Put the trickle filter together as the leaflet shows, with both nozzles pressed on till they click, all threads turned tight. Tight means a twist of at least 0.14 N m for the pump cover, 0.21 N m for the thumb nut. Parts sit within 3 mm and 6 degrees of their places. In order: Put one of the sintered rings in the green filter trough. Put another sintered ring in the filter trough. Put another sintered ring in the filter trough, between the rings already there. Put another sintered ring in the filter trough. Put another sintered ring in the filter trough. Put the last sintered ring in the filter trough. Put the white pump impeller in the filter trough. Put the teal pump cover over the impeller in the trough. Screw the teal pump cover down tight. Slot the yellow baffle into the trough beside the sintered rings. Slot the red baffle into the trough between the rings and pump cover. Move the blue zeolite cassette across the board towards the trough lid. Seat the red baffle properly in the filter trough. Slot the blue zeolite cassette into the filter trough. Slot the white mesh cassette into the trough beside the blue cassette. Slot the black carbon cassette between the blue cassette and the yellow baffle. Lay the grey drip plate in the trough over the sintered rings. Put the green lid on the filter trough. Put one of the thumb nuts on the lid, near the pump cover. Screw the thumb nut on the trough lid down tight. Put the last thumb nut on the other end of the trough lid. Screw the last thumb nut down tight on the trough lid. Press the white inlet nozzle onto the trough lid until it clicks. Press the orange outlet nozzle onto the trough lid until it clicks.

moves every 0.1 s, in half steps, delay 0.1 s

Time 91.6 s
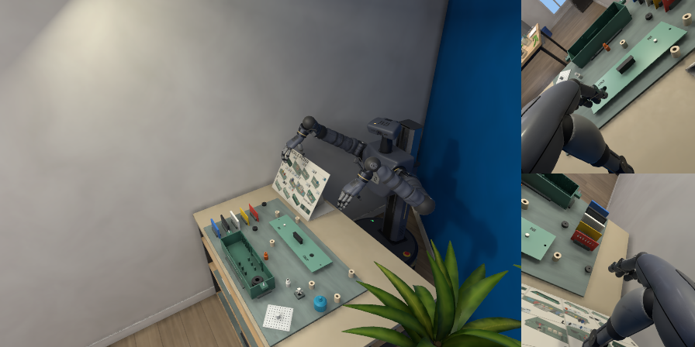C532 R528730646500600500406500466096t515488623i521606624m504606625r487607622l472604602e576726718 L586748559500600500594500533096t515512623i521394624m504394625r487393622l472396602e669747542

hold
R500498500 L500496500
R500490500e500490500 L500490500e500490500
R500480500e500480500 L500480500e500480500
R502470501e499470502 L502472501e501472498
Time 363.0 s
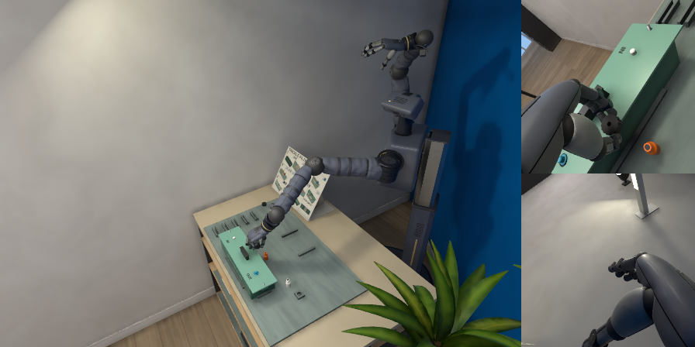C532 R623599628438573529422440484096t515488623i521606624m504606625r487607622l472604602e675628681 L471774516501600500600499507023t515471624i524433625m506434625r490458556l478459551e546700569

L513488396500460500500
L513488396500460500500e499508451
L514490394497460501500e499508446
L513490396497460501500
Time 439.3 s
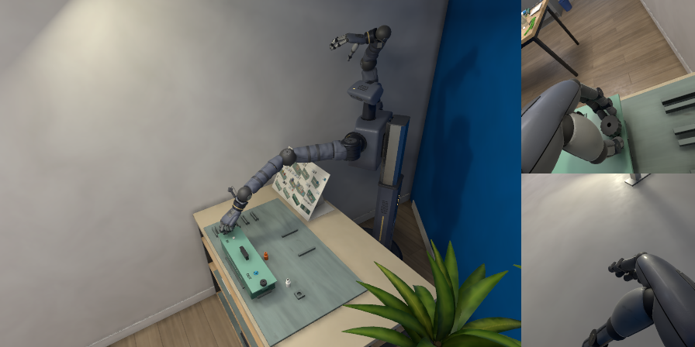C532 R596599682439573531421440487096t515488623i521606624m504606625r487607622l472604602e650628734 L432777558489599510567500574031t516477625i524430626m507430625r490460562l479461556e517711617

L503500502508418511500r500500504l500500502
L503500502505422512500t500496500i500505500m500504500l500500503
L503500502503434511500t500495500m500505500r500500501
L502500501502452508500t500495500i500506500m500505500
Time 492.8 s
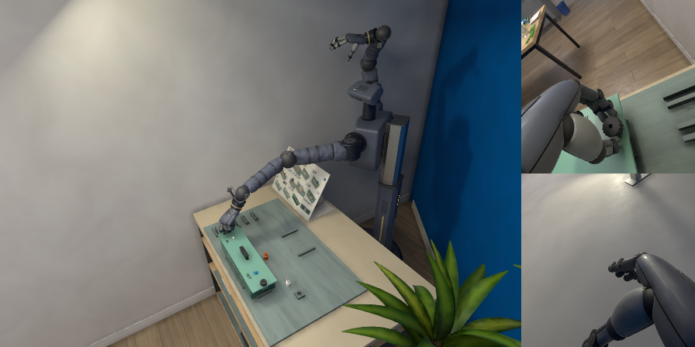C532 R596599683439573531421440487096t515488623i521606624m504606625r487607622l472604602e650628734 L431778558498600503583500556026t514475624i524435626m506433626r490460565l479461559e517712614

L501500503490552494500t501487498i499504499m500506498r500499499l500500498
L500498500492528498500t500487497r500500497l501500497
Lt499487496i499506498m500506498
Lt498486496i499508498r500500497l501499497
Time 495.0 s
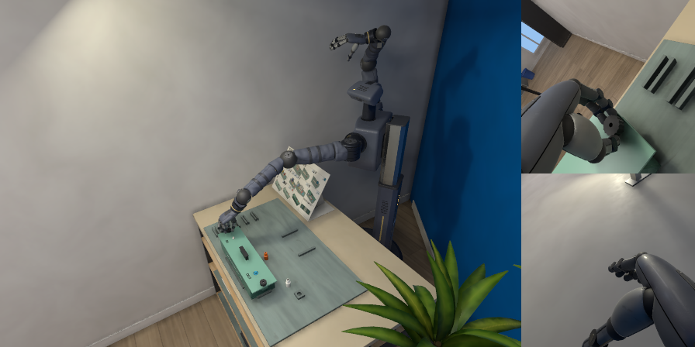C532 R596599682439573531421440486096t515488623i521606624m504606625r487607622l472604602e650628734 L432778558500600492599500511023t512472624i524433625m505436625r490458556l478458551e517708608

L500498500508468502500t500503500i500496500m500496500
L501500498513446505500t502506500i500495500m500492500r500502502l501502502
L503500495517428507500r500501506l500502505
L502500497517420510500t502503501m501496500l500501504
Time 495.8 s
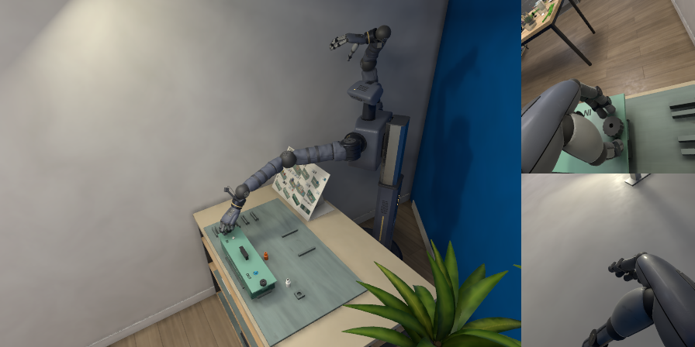C532 R596599683439573531421440487096t515488623i521606624m504606625r487607622l472604602e650628734 L432777558491599506560500580039t514480624i524427625m506426625r490460563l478461557e517716619

Lt501500500r500500502l501501502
Lr500500502l500500502
Ll500500501
Lt500497500i500504500m500504500
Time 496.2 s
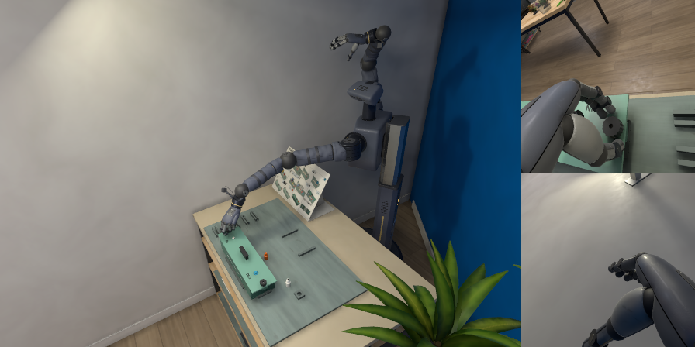C532 R596599682439573531421440487096t515488623i521606624m504606625r487607622l472604602e650628734 L432778558489599507555500584039t515480624i524427625m506426625r490460565l478461559e517717619

Lt500496500i500505500m500505500
L500500500502500501500m500505500
L500502500502498501500t500497500i500505500m500505500
L501500498500500500500t500497500i500505500m500505500
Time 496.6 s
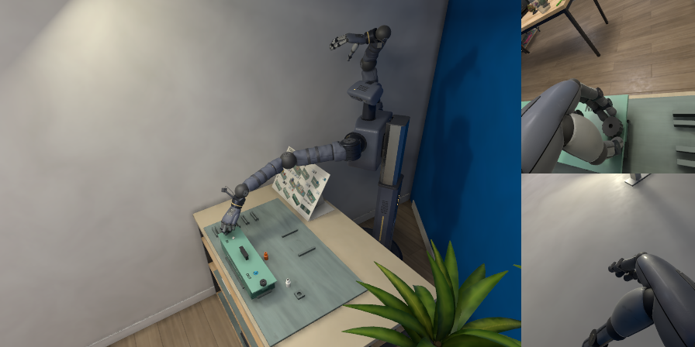C532 R596599683439573531421440487096t515488623i521606624m504606625r487607622l472604602e650628734 L432778558489599508555500584030t515477624i524431625m506431625r490460566l478461559e517716619

L500500500494530494500t500497500i500505500m500505500e498480492
L497498501490556490500t500497500i500505500m500505500
L499498502493544492500t500498500i500502500m500501500
L499500502497518496500t500489497i499505498m500503498r500499498l500500499
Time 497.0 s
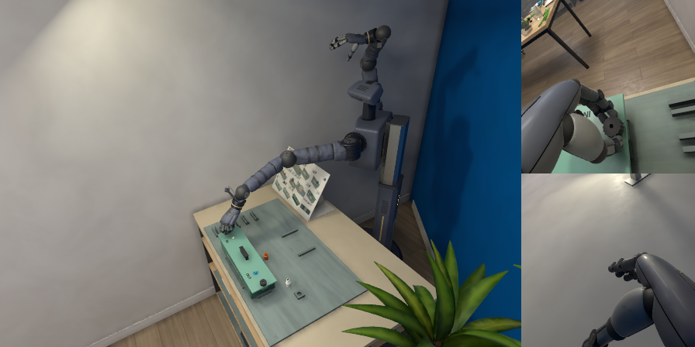C532 R596599683439573531421440487096t515488623i521606624m504606625r487607622l472604602e650628734 L432778558495600505573500568025t516475624i524435626m506436626r490460566l478461559e517713616

L499500502500504500500t500482495i498509497m500506497r500500497l501500497
Lt500486496i499508497m500505497r500500497
Lt500486496i499509497m500506498r500500497l501499497
L499498502500504500500t501484496i499510497m500507498r500500497
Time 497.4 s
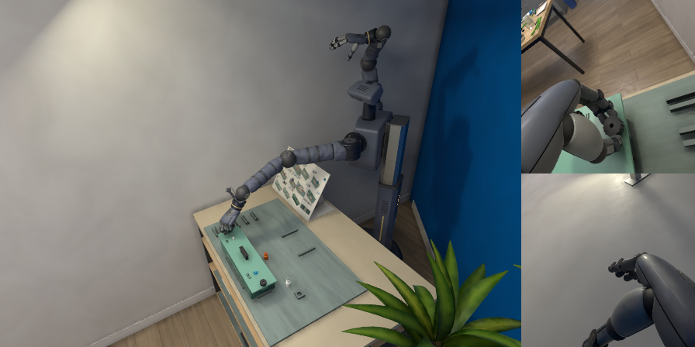C532 R596599683439573531421440487096t515488623i521606624m504606625r487607622l472604602e650628734 L432778558496600505575500566022t515473624i524435625m506437624r490460562l479461556e517712615

L498498503495524497500t501482495i498511497r500500497l500500498
L498498503491540495500t501479494i498512497m499508497r500500497l500500498
L497498505493532496500l500500498
Lm500507497r500499498l500499498
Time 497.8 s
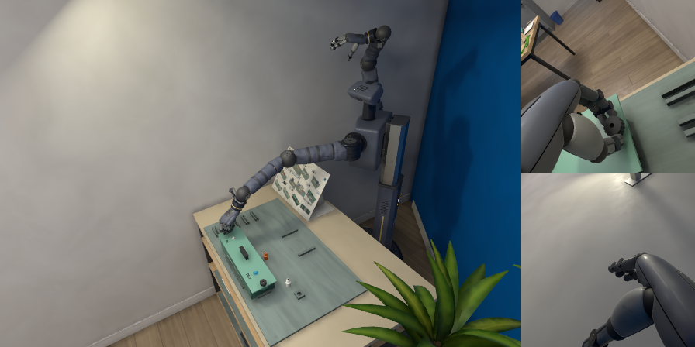C532 R597599682439573531421440486096t515488623i521606624m504606625r487607622l472604602e650628734 L432778558499600501586500551021t518473624i524435626m506438625r490460559l479460554e517711614

Lt497480494r500499498l500499498
hold
L500500504500506500500
L499500506497524498500t496480494r499499499l500499499
L499500506491542495500e503482479
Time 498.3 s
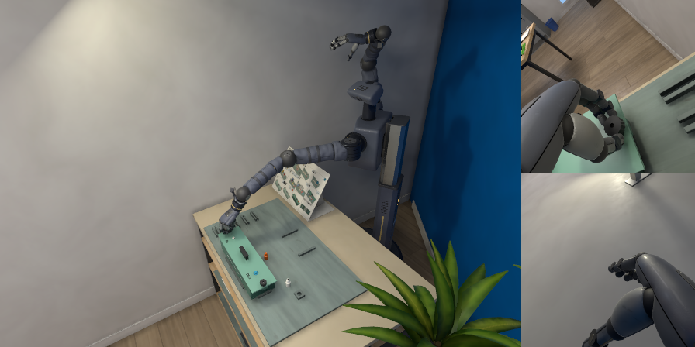C532 R596599682439573531421440486096t515488623i521606624m504606625r487607622l472604602e650628734 L432778558499600501588500548021t518473624i524435626m506439625r491459557l478459552e517711613

L499500506493534496500
Lt494481494r500498499
hold
Lt492481494i498514496
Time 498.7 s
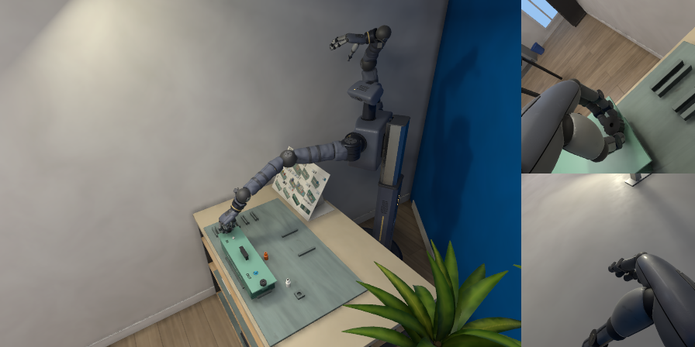C532 R597599682439573531421440486096t515488623i521606624m504606625r487607622l472604602e650628734 L432778558501600496595500530021t520472624i524435626m506439625r490458556l478458551e517708610

L499498506500504500500
L499500506496520500500
L499500506492536498500t491481494
L499498506494530499500
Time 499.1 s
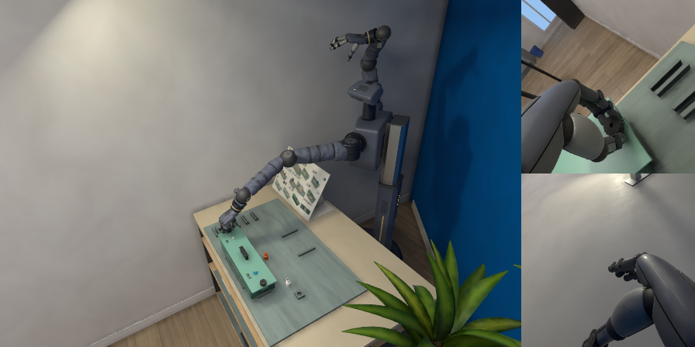C532 R596599682439573531421440487096t515488623i521606624m504606625r487607622l472604602e650628734 L432778558501600495597501525021t520472624i523435626m506439625r490457555l478458551e517708609

L499498506498514499500t490481493
hold
Lt495482494i499514495m501504498
Lt498487496i499511497m500503499
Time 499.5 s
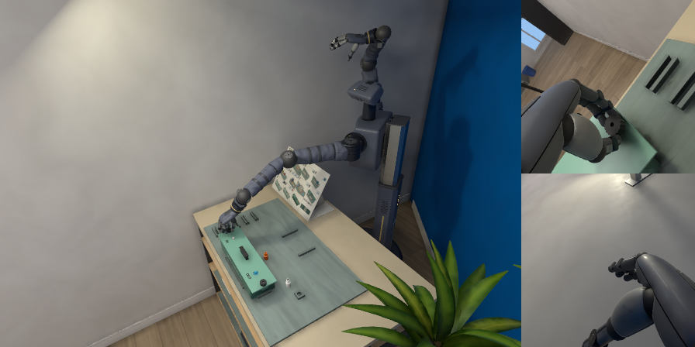C532 R596599682439573531421440486096t515488623i521606624m504606625r487607622l472604602e650628734 L432778557501600492599500513019t513471624i524434626m506440624r490457555l478458551e517708607

L501498507500504500500t499496499i500504499m500501499
L501498507500506500500t500501500i499499500m500499500
L500500509501502498500t500502500i499498500m500498500
L501500507501496498500t500503500i499497500m500497500
L499500506506478501500t500504500i500496500m500496500
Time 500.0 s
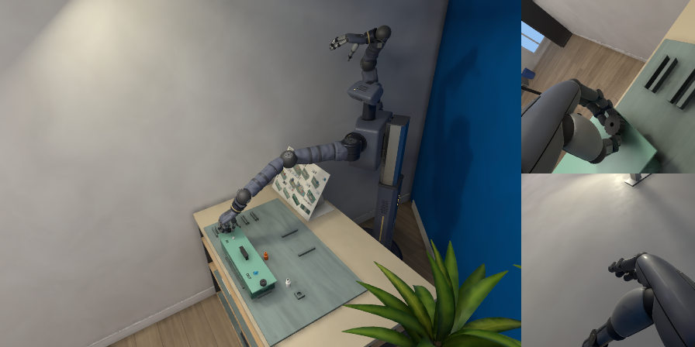C532 R596599682439573531421440486096t515488623i521606624m504606625r487607622l472604602e650628734 L432778558501600492599500512024t513474624i523432626m505438625r490457555l478458551e517708607

L500502504510458503500t501507500i500493499m501488500r500502504l500502504
L502502501515436506500t502505500i501495499m501487500l500501503
L503500495518420508500i501498499m501491500r500502507l501502506e498520536
L503500495516422509500m500499500r500501504l501500503
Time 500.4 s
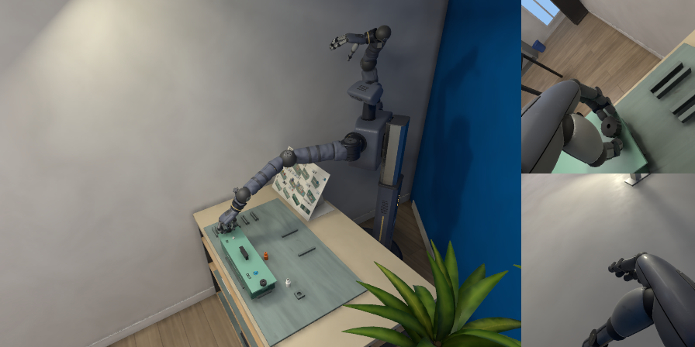C532 R596599683439573531421440487096t515488623i521606624m504606625r487607622l472604602e650628734 L431778559500600499592501539038t514479624i523426625m506427625r490458559l478460553e516710612

L502500497511436509500t500500501l500500503
L503500499508456507500t500500501r500500502l500500502
Lr500500502
Lr500500502
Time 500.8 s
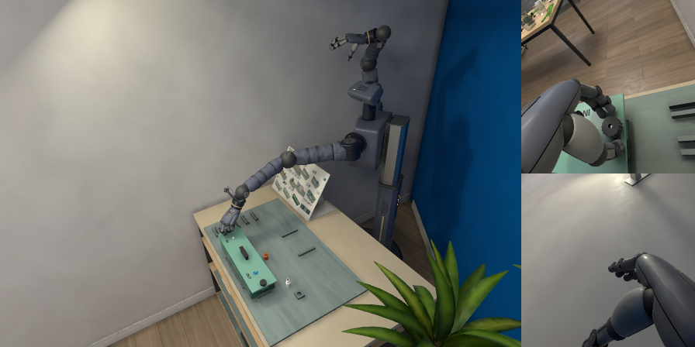C532 R596599683439573531421440487096t515488623i521606624m504606625r487607622l472604602e650628734 L432778558492599507563500577039t515480624i524426625m506426625r490459564l478460558e517715618

L500498500500500500500r500500502l501500501
hold
hold
L498500499t500494500i500504501m500504501l500501501
hold
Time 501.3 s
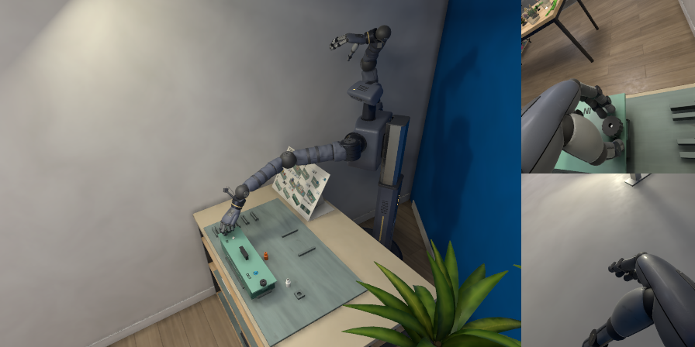C532 R596599682439573531421440487096t515488623i521606624m504606625r487607622l472604602e650628734 L432778558492599507563500578039t515480625i524426625m506426625r490459566l479460559e517715618

L500500500500496500500t500494500i500504500m500505500
L500500500500500500500t500498500i500506500m500506500
L499500502493532496500t500500499i500506500m500506500
L497500501487568490500i500506500m500505500e498466474
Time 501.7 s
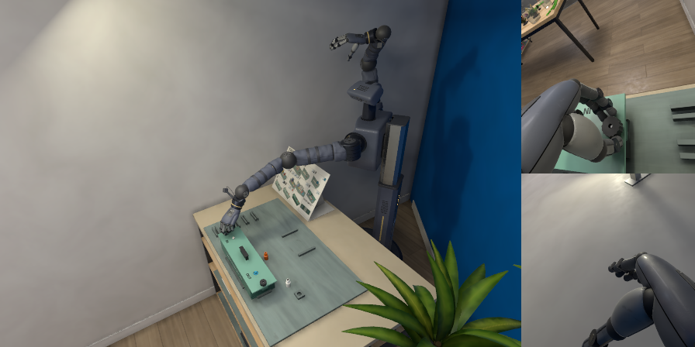C532 R597599683439573531421440487096t515488623i521606624m504606625r487607622l472604602e650628734 L432778558493600507565500576027t515475625i524433626m506433625r490459566l479461560e517715617

L497500501488566489500i500506500m500501500
L499498502494534494500t501493499i499504499m500503499
L501500503498510499500t502479495i498510497m500509496r500500498l500499498
Lt503468489i497516494m499514493r500500497l501500497
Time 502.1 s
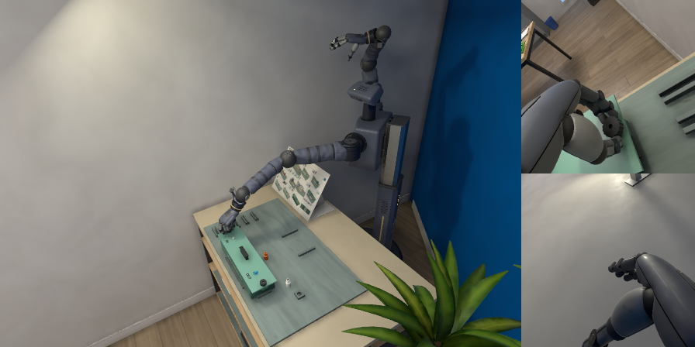C532 R596599682439573531421440486096t515488623i521606624m504606625r487607622l472604602e650628734 L431778558500600501587500549024t515475624i524436626m506436625r490459566l479461560e517711612

Lt502475492i498513495m500511495l501499497
L500500500498512499500t503474491i498515495m500512495r500500497l501499497
L499498502493532496500r500500497
L499498502490534497500t502472490i497516495m499513495l500500498
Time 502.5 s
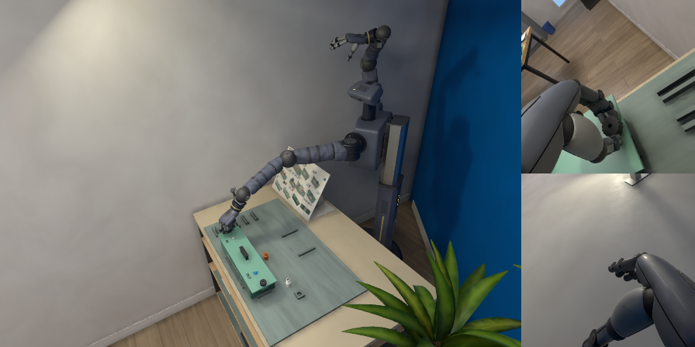C532 R596599682439573531421440487096t515488623i521606624m504606625r487607622l472604602e650628734 L431778558500600500590500543021t516473624i524436626m506437625r490459562l479460556e517710612

L499498502496520500500t501469488i497518494m499514494r500500497l500500498
Lt500465485i497520492m499515493l500500498
Lr500499497l500499498
Lt499466485l500499498
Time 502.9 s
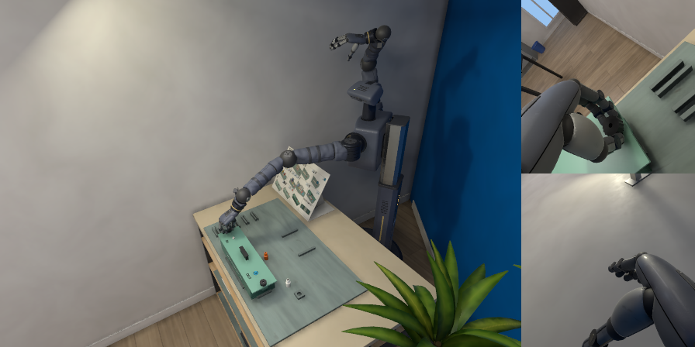C532 R596599682439573531421440487096t515488623i521606624m504606625r487607622l472604602e650628734 L431778558501600497595500531020t518472624i524436626m505439625r490459559l479460553e517709610

L498500503497512498500
L500500504492532498500t498466485r499499498l500499499
L500500504492536498500
L498500503496522500500
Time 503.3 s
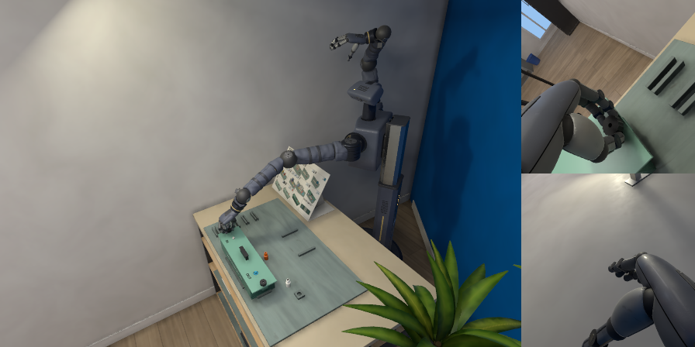C532 R597599682439573531421440487096t515488623i521606624m504606625r487607622l472604602e650628734 L432778558501600493598500518019t520472624i524435626m504439625r490458556l478458552e517709609

Lt494467486i496521492r500499499
hold
hold
L499498502t496482495i500511497m501507497
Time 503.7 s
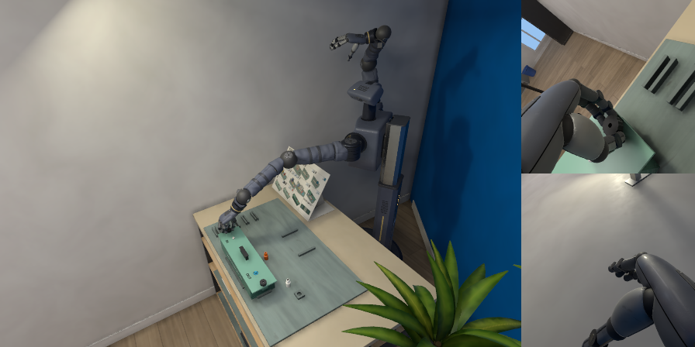C532 R597599682439573531421440487096t515488623i521606624m504606625r487607622l472604602e650628734 L431778558501600492599500513019t521472624i523435626m504440625r490457556l478458551e517709607

Lt501500500i501500500m500501500
Lt501501500i501499500m500499500
Lt500502500i500497500m500497500
Lt499503500i500496500m500496500
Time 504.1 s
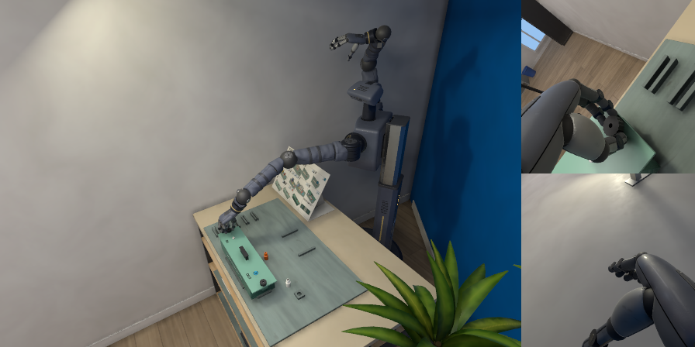C532 R596599682439573531421440487096t515488623i521606624m504606625r487607622l472604602e650628734 L431778558501600492599500512023t522474624i524434626m504438625r490457556l478458551e517708607

L501498503t498507500i500493500m500490500r500502502l500501501
L502500501t496507500m501488500r500503504l500500503
L501500498t495503500m502492500r500502506l500501504
L501488498e500488500
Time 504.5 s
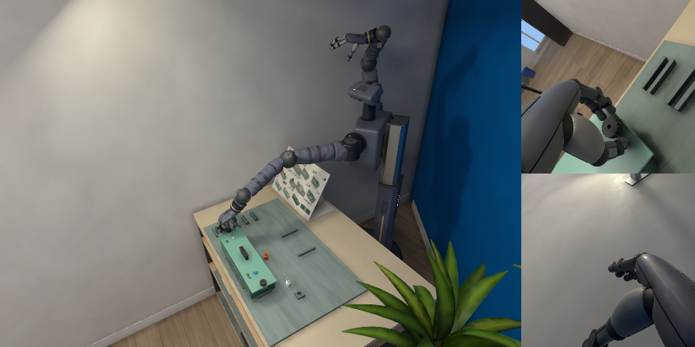C532 R596599683439573531421440487096t515488623i521606624m504606625r487607622l472604602e650628734 L431778559501600492599500512040t518481624i524427626m505426625r490460560l478459554e517708608

L502472497m501500500l501502504e501478503
L510458490500498500500t499500500r500500502e502462505
L524456477500494500500t499497500i500502499m500503500r500500504l501501504
L546464455503490499500t499493499i499505499m500503499r500500503l500500502
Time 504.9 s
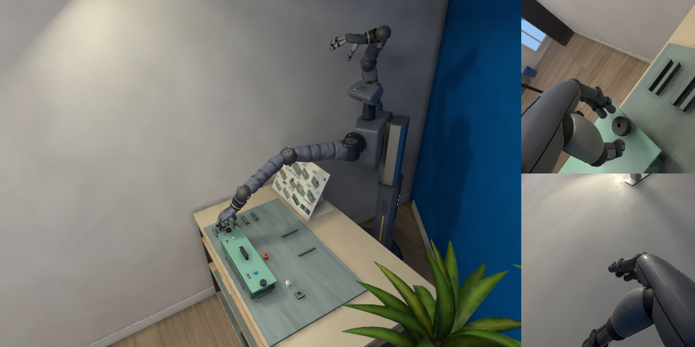C532 R596599683439573531421440487096t515488623i521606624m504606625r487607622l472604602e650628734 L433771556500600492599501514038t516480624i524427626m506426625r490460564l479461558e517701608

L565476433503486499500t499498500i500502500m500502500r500500502
L574490420502484501500t500493499i500504500m500504499
L575498418502484501500t500502500i500499500m500500501e508468473
L575502418503484499500e510474462
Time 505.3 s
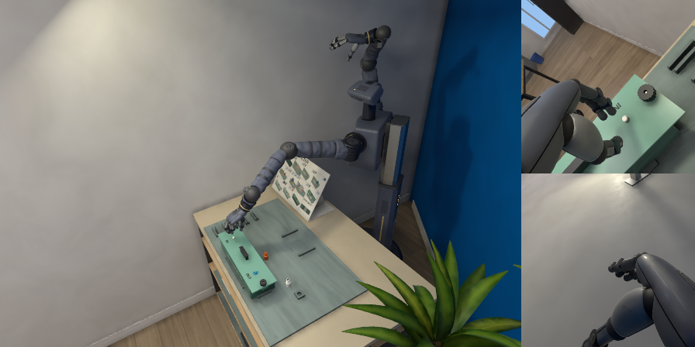C532 R597599682439573531421440487096t515488623i521606624m504606625r487607622l472604602e650628734 L446768543501600493597501523029t515474624i524431625m506430625r490460566l478461559e518695607

L576502421503484499500t500504501e511478460
L576502421502484501500e511484460
L576502421502484501500e513488457
L576502421502484501500e513494452
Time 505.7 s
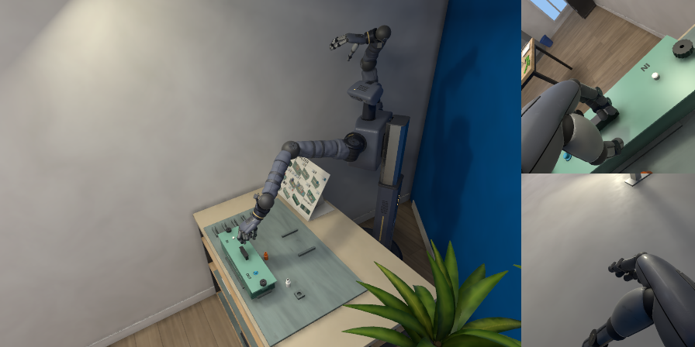C532 R596599682439573531421440487096t515488623i521606624m504606625r487607622l472604602e650628734 L462768526501600496594501535034t515478624i523429625m506428626r490460566l478461559e520690599

L574502420503484499500e516498451
L574502420503484499500e517500448
L576502421502484501500
L576504421502484501500
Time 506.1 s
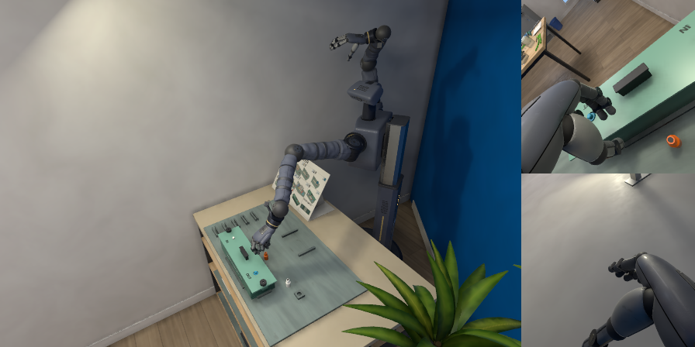C532 R596599682439573531421440487096t515488623i521606624m504606625r487607622l472604602e650628734 L478769509501600498589500546034t515478624i523429625m506428626r490460566l478461559e523689588

L575506423502486501500
L572514423502486501500
L571524425502484501500e531522437
L560546437502486501500e534524439
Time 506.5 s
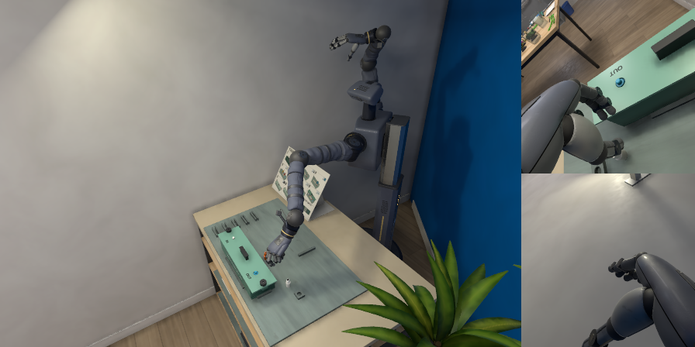C532 R596599683439573531421440487096t515488623i521606624m504606625r487607622l472604602e650628734 L494771492501600499583500555034t515478624i523429625m506428626r490460566l478461559e528692577

L545562452502490501500
L526558473
L510544490
L500524500
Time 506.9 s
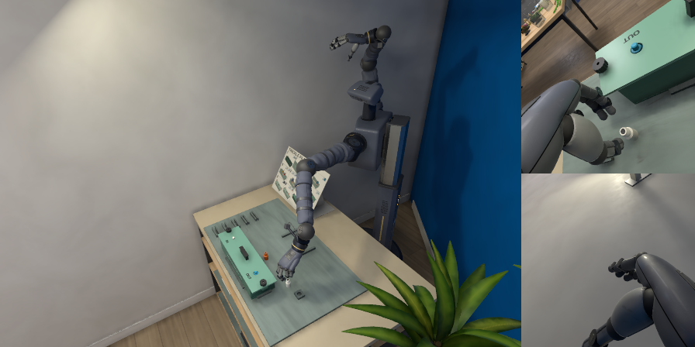C532 R597599682439573531421440486096t515488623i521606624m504606625r487607622l472604602e650628734 L502782483500600501580500560034t515478624i523429625m506428626r490460566l478461559e535698565

hold
hold
hold
L500516500
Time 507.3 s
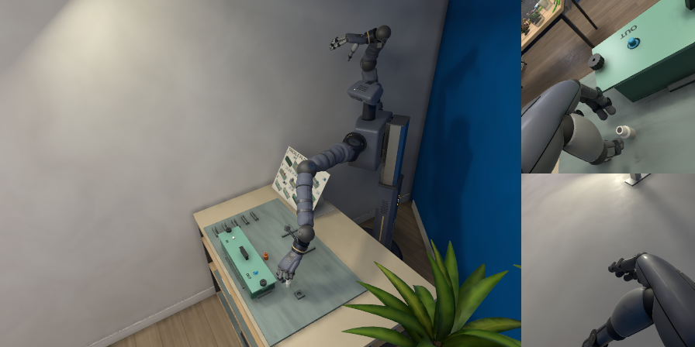C532 R596599683439573531421440487096t515488623i521606624m504606625r487607622l472604602e650628734 L502784483500600500580500560034t515478624i523429625m506428626r490460566l478461559e536699564

L500530500500498500500
L503534499
L503530499
L502526501
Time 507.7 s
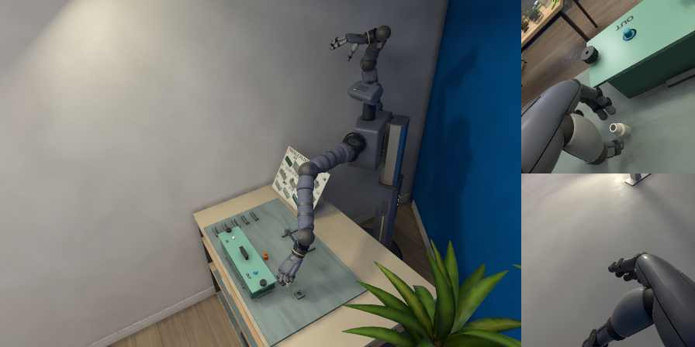C532 R596599682439573531421440487096t515488623i521606624m504606625r487607622l472604602e650628734 L503791483500600500579500561034t515478624i523429625m506428626r490460566l478461559e538702561

L500524500t500495500i500503500m500505499
L500524500t500494500i500504500m500506499
L500522500t500494500i500504500m500506500
L500512500500502500500t500495500i500504500m500505500
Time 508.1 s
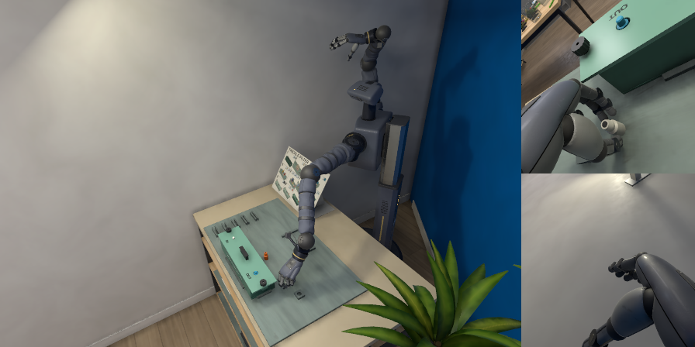C532 R596599682439573531421440487096t515488623i521606624m504606625r487607622l472604602e650628734 L503796483500600500579500561024t515473624i523432625m506434625r490460566l478461559e540704559

L499504502500504500500t500496500i500504500m500505500
Lt500496500i500504500m500505500
Lt500496500i500504500m500505500
Lt499500500i500504500m500499500
